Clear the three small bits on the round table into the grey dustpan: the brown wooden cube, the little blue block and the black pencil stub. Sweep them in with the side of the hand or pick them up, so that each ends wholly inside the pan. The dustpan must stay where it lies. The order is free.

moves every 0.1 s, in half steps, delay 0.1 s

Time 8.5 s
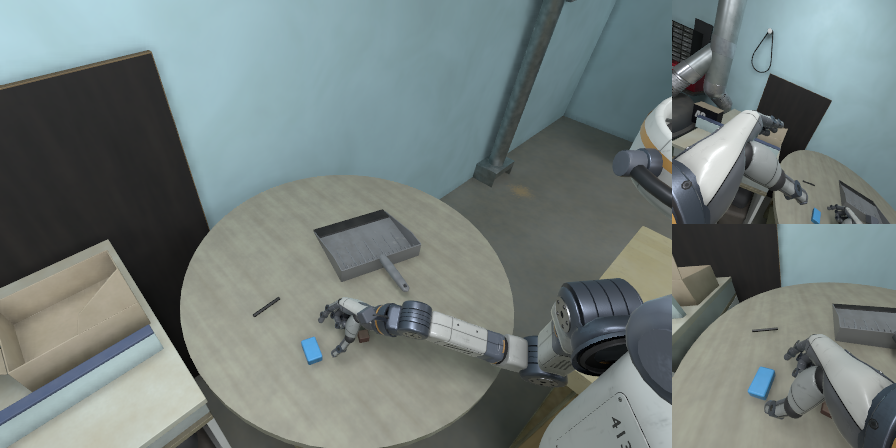C544 R495693359441578477464500593049t515503625i515590625m506543574r490540566l478539560e598672336 L462601267517539591593525472096t515512623i521394624m504394625r487393622l472396602e522639218

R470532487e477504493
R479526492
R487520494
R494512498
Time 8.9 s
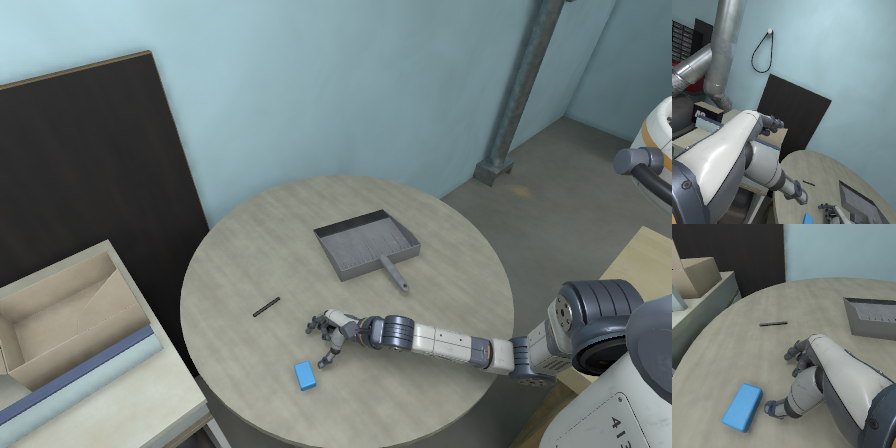C544 R488699357441578477464500593049t515503625i515590625m506543574r490540566l478539560e593672336 L462601267517539591593525472096t515512623i521394624m504394625r487393622l472396602e522638218

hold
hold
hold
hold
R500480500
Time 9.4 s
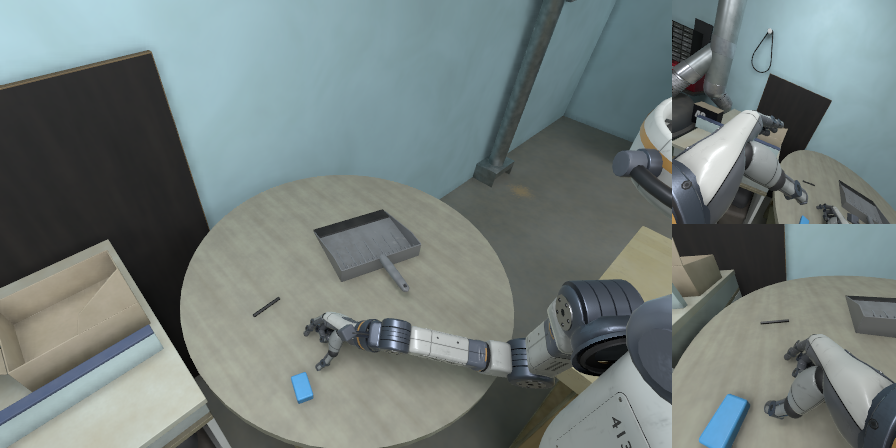C544 R488701356441578477464500593049t515503625i515590625m506543574r490540566l478539560e592673335 L462601267517539591593525472096t515512623i521394624m504394625r487393622l472396602e522639218

R503460497
R511450482e505498506
R520450466e513498504
R529462450500502500500e522498496
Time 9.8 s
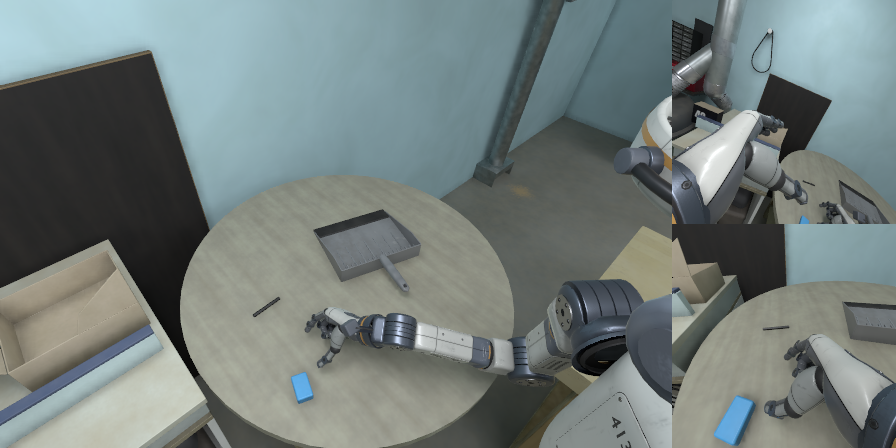C544 R489693354441578477464500593049t515503625i515590625m506543574r490540566l478539560e593672336 L462601267517539591593525472096t515512623i521394624m504394625r487393622l472396602e522639218

R534476439e529498494
R533484445e527496500
R526488455500500500500e520498495
R514494475
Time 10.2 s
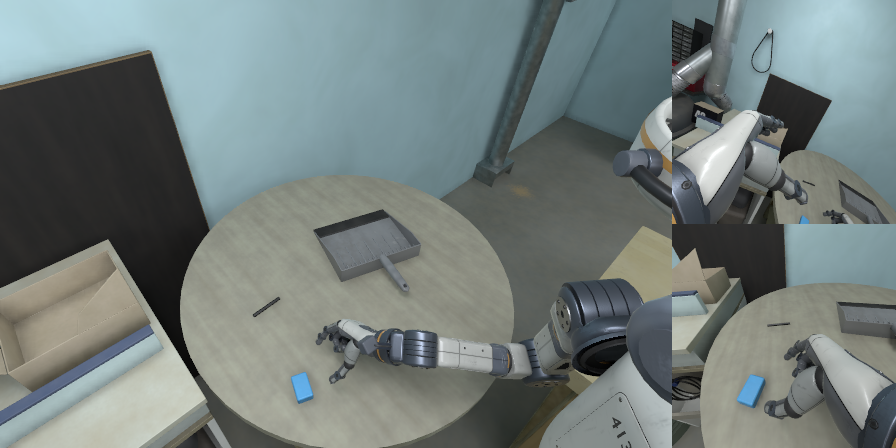C544 R496687343441578478465500594049t515503625i515590625m506543574r490540566l478539560e598672335 L462601267517539591593525472096t515512623i521394624m504394625r487393622l472396602e522639218

hold
hold
hold
R483514493e486500511
R467528486e470502516
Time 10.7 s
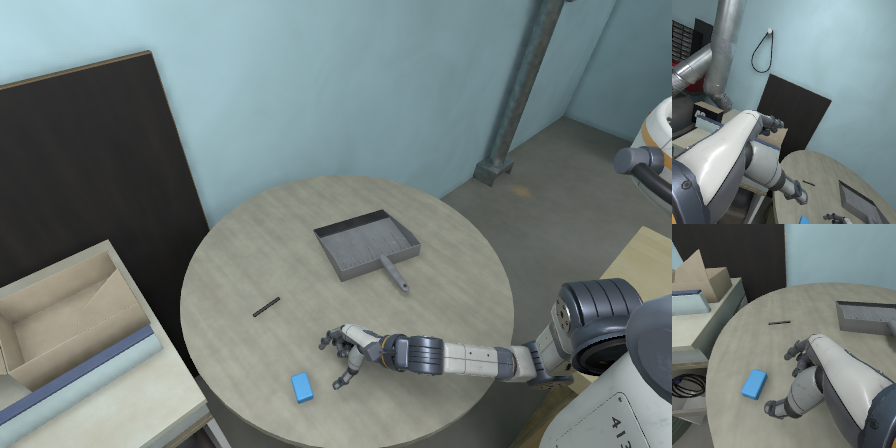C544 R497687341441578478465500594049t515503625i515590625m506543574r490540566l478539560e599672334 L462601267517539591593525472096t515512623i521394624m504394625r487393622l472396602e522639218

R457536483e463504504
R455536483e464506489
R461534484e468506487
R470532487e475502499
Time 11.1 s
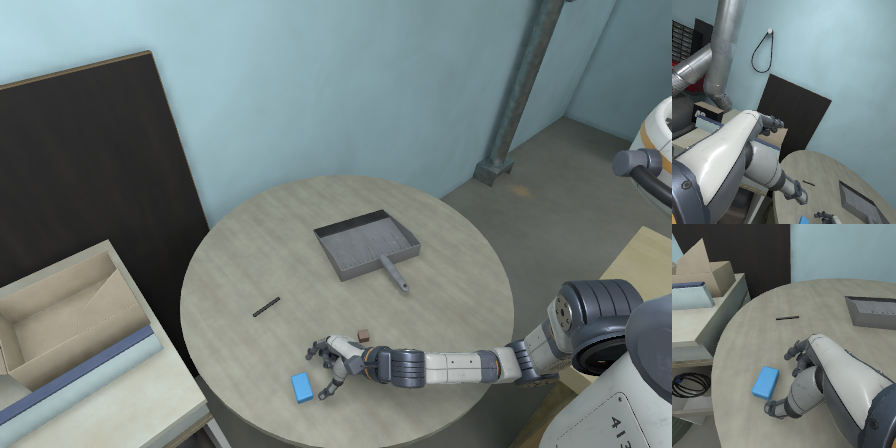C544 R489694337441578478465500594049t515503625i515590625m506543574r490540566l478539560e592673335 L462601267517539591593525472096t515512623i521394624m504394625r487393622l472396602e522638218

R480528490e483498510
R487522496e488498511
R494512498e494500507
hold
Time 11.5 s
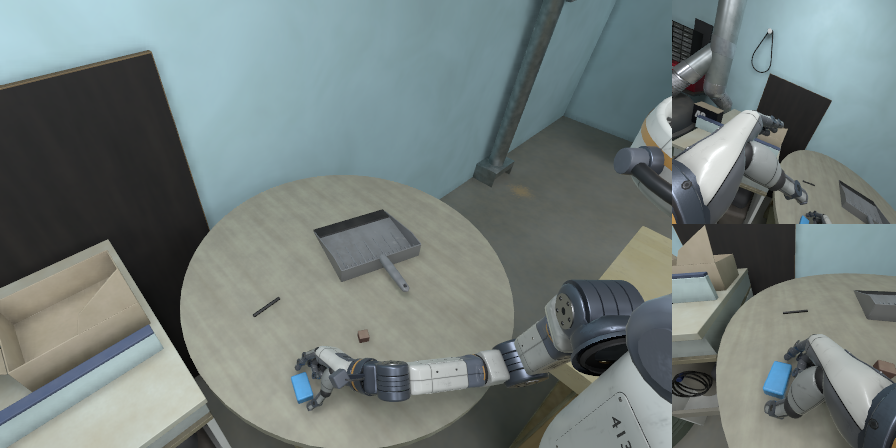C544 R484700335441578478465500594049t515503625i515590625m506543574r490540566l478539560e588673336 L462601267517539591593525472096t515512623i521394624m504394625r487393622l472396602e522639218

R500500500
hold
Rt500504500i500496500
hold
Rt500504500i500496500
Rt500504500i500496500
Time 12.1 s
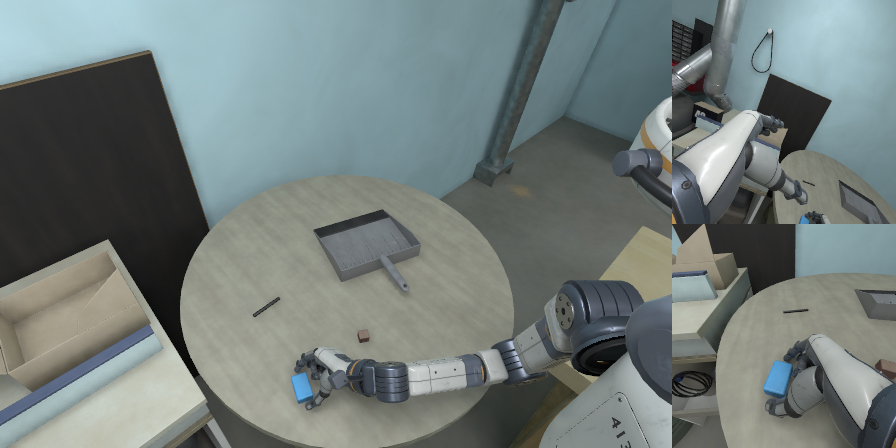C544 R484700335441578478465500594043t515507624i515587625m506543574r490540566l478539560e587673336 L462601267517539591593525472096t515512623i521394624m504394625r487393622l472396602e522639218

Rt500504500i500495500
Rt500504500i500495500
Rt500504500i500495500
Ri500495500
Rt500503500i500495500
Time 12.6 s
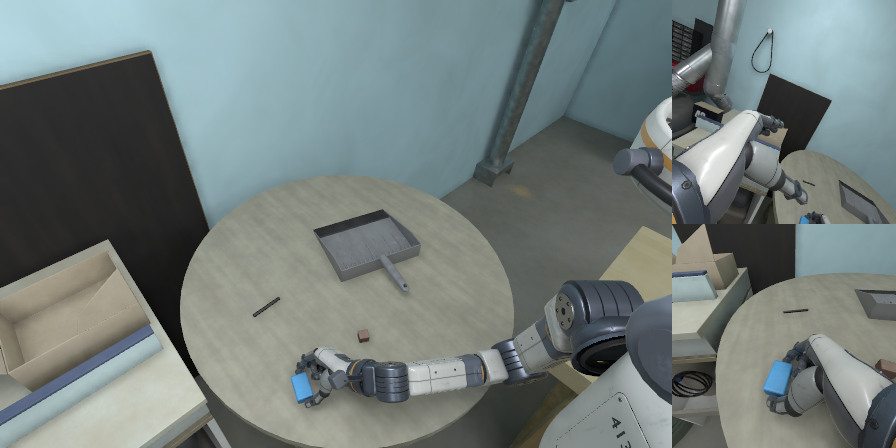C544 R484700335441578478465500594036t515511625i515581626m506543574r490540566l478539560e587673336 L462601267517539591593525472096t515512623i521394624m504394625r487393622l472396602e522639218

Rt500501500i500498500
Rt500507499i501493499m500500498r500500498l501500498
Rt500513499i501488499m500500497r500500497l501500497
Rt501515498i502486498m500500497
Rt501516498i501485498m500500497r500500497l501500497
Ri501484497m500500497r500500497
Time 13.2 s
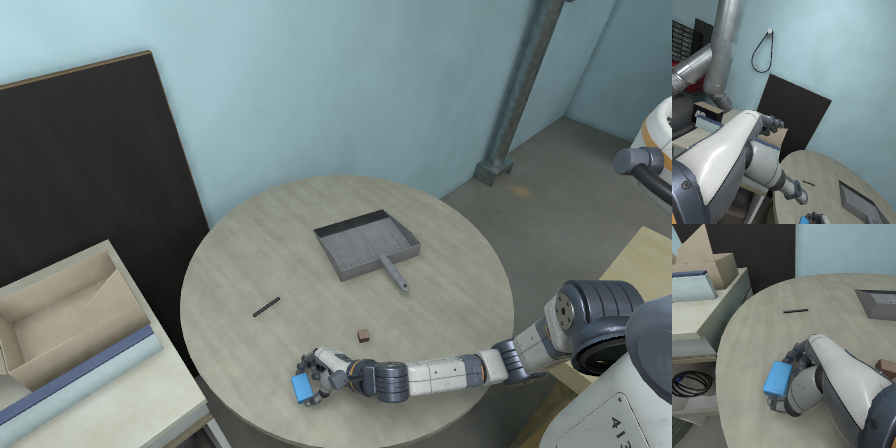C544 R484700335441578478465500594033t515513624i515578626m506543571r490540564l479539557e587673336 L462601267517539591593525472096t515512623i521394624m504394625r487393622l472396602e522639218

Rm500500497l500500498
Rm500500497r500500497l500500498
R500498500
R502484501i502485498m500500497r500500497l500501498
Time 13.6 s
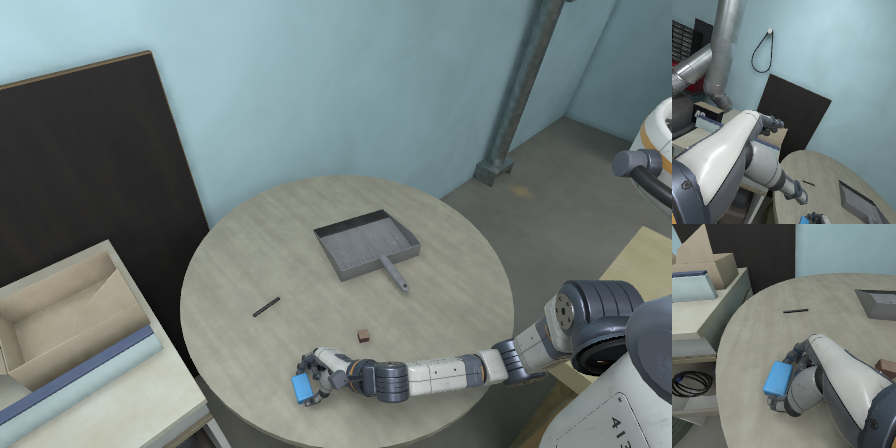C544 R484700335441578478465500594033t515513624i515578625m506544568r490540560l479539555e587673336 L462601267517539591593525472096t515512623i521394624m504394625r487393622l472396602e522639218

R501466502
R500448506m500500497r500501498l500501498
R502436509
R505424524e484492525
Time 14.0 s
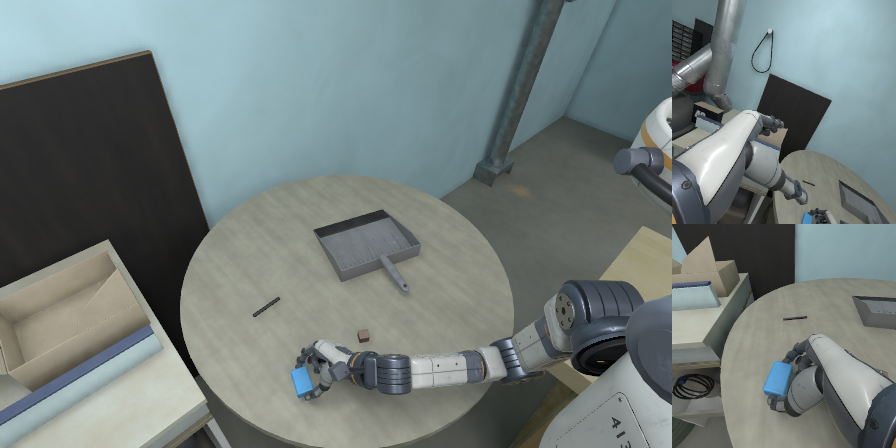C544 R484692336441578478465500594033t515513624i515578625m506544564r491540558l479541552e586673337 L462601267517539591593525472096t515512623i521394624m504394625r487393622l472396602e522639218

R510422543m500501499r499501499l500501499e487488538
R517436570e500484550
R522454590e516480559
R525476601r500501499e531476559
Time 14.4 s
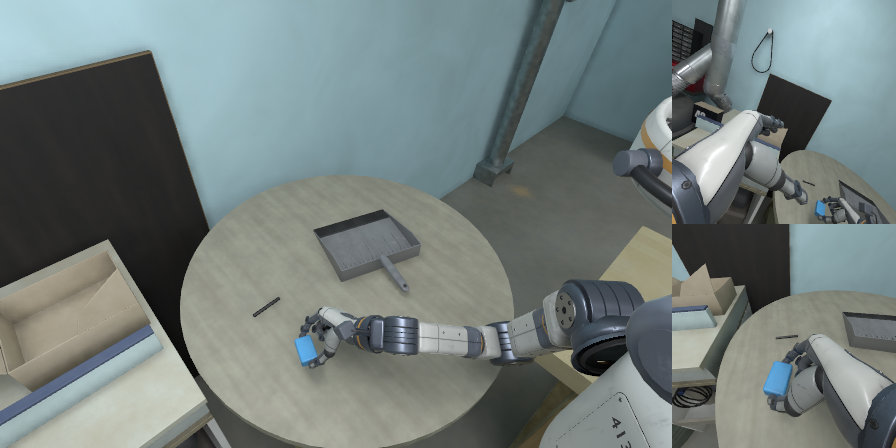C544 R487677348441578478465500594033t515513624i515578625m506544563r490541557l478542551e584670344 L462601267517539591593525472096t515512623i521394624m504394625r487393622l472396602e522639218

R526492605e539472553
R524500609e542470550
R524500609e539468545
R525500607e534468541
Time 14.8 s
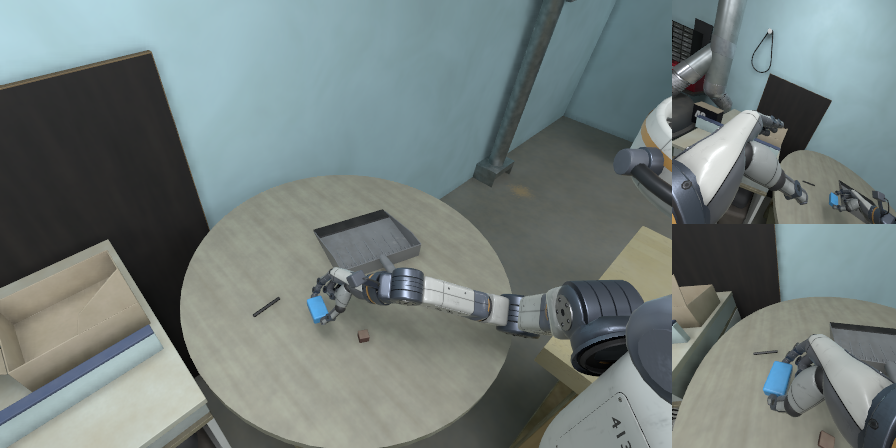C544 R492675371441578478464500593033t515513624i515578625m506544563r490542556l478542551e592664356 L462601267517539591593525472096t515512623i521394624m504394625r487393622l472396602e522639218

R525498607
R525500607
R525500607
R525500607
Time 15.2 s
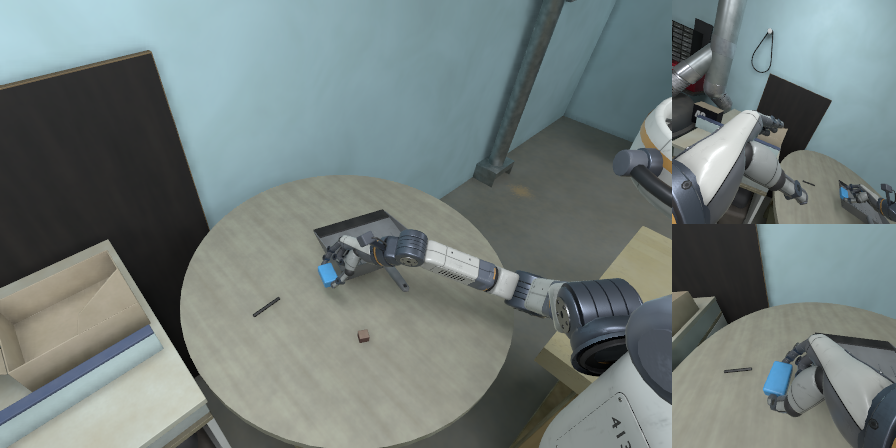C544 R497675394441578477464500593033t515513624i515578625m506545563r490542556l478542551e598657365 L462601267517539591593525472096t515512623i521394624m504394625r487393622l472396602e522639218

R525498607
R525502607
R526506605
R525524601
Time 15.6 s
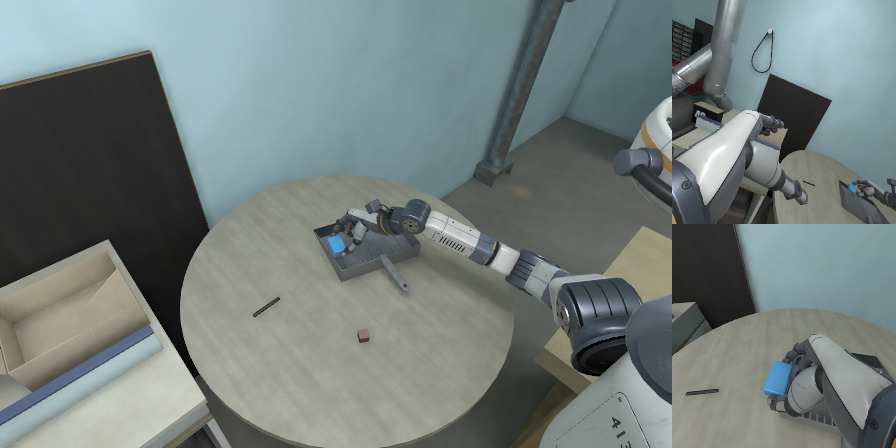C544 R503676418441578478465500594033t515513624i515578625m506545563r490542556l478542551e599650372 L462601267517539591593525472096t515512623i521394624m504394625r487393622l472396602e522639218

R522544590
R514564565
R509574540
R505574520
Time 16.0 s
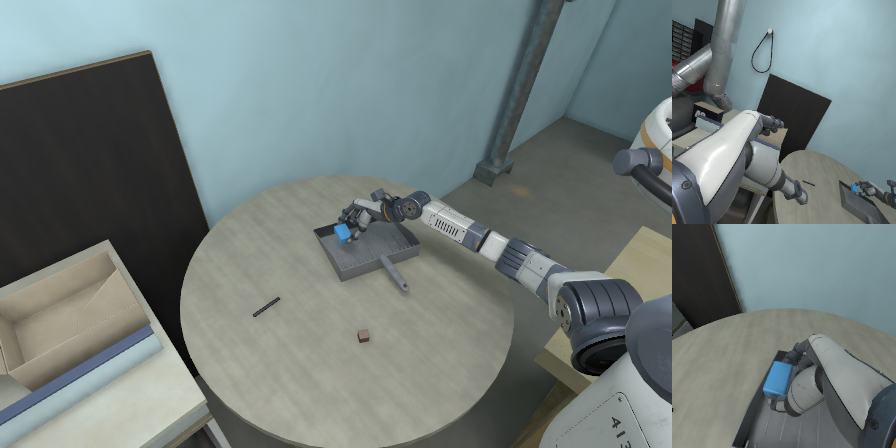C544 R507686435441577478465500594033t515513624i515578625m506545563r490542556l478542551e594646376 L462601267517539591593525472096t515512623i521394624m504394625r487393622l472396602e522639218

R502564507
R499548502
R499532502
R499514502
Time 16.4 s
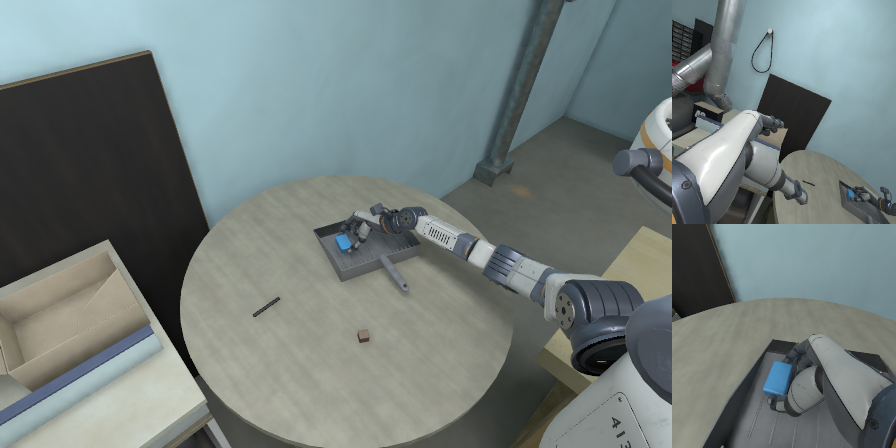C544 R507698437441577478465500594033t515513624i515578625m506545563r490542556l478542551e588649374 L462601267517539591593525472096t515512623i521394624m504394625r487393622l472396602e522639218

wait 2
Rt501512499i501489499r500501500
R500502500t500504500i500496500
Rt500499500i500501500r500499500
Rt500497500i500503500r500499500
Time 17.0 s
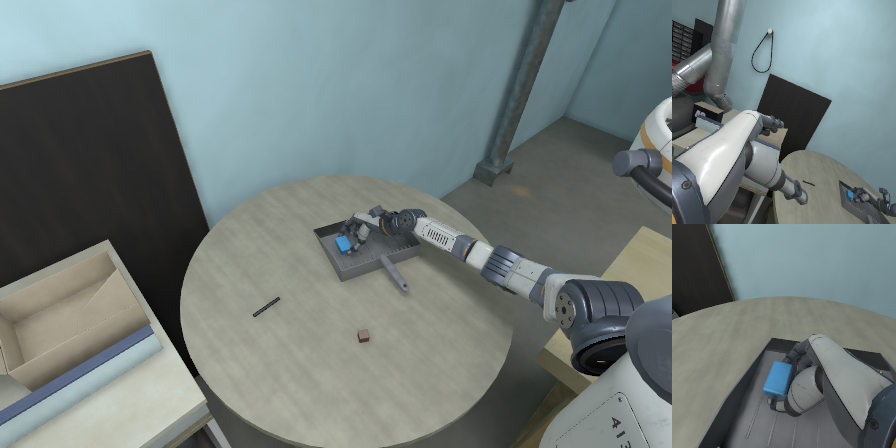C544 R507699437441578478465500594034t515513624i515579626m506545563r490543556l478542551e586649374 L462601267517539591593525472096t515512623i521394624m504394625r487393622l472396602e522639218

Rt500495500i500504500
hold
Rt500498500i500503500m500499503r500499502l500499501
Rm500500506r500498503l500499504
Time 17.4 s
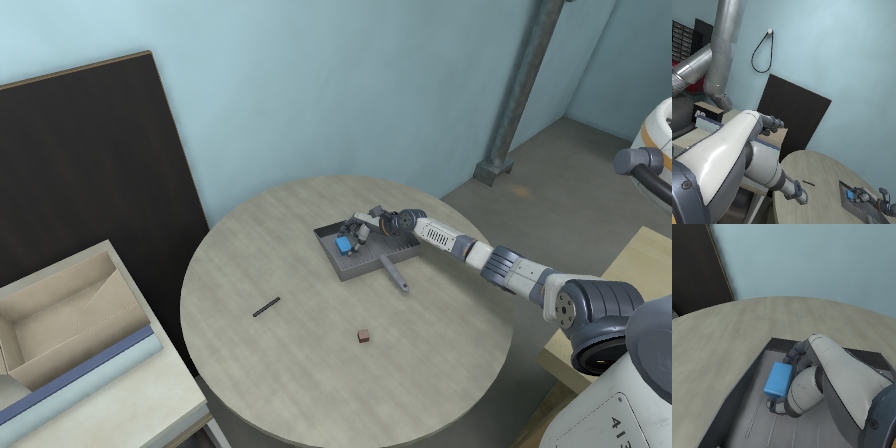C544 R507699437441578478465500594040t515509624i515582626m506545563r490542556l478542551e586649374 L462601267517539591593525472096t515512623i521394624m504394625r487393622l472396602e522639218

Rt500501500m500498507r500499506l500499503
Rm500500506l501499505
Rm500500505r500500503l500500503
Rr500500502l500500503
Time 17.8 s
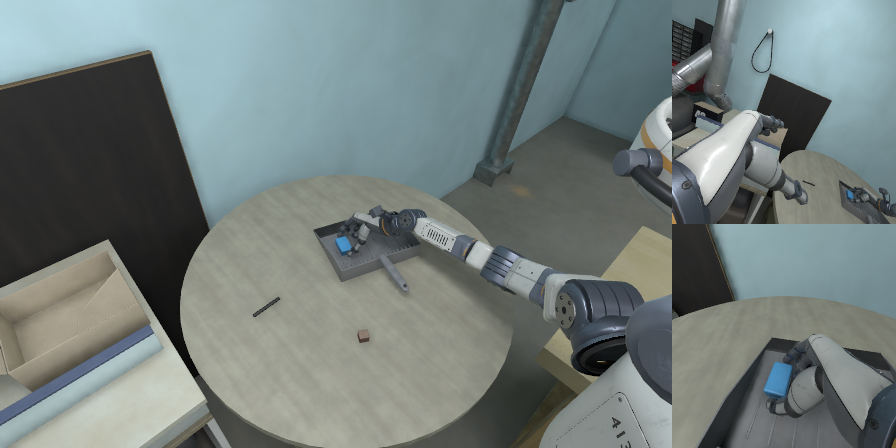C544 R507699437441578478465500594040t515509624i515584626m506543570r490540562l478540555e586649374 L462601267517539591593525472096t515512623i521394624m504394625r487393622l472396602e522639218

Rm500500502r500500502l500500502
R500496500t500496500i500504500m500500501r500500502
R501478498m500500501r500500502
R501456496t500497500r500500502l501499501
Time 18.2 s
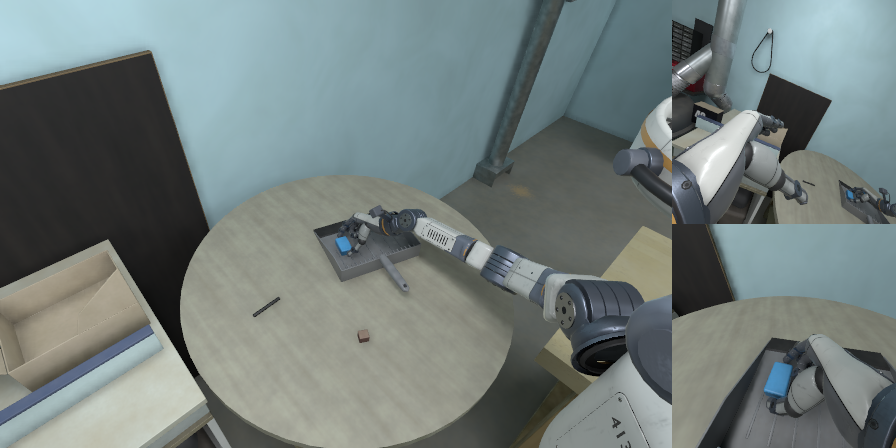C544 R507699437441578478465500594041t515508624i515585626m506543574r490540564l478540558e587649374 L462601267517539591593525472096t515512623i521394624m504394625r487393622l472396602e522639218

R503434490e539476516
R506422481500502500500
R510422457501504498500
R518428432499506498500
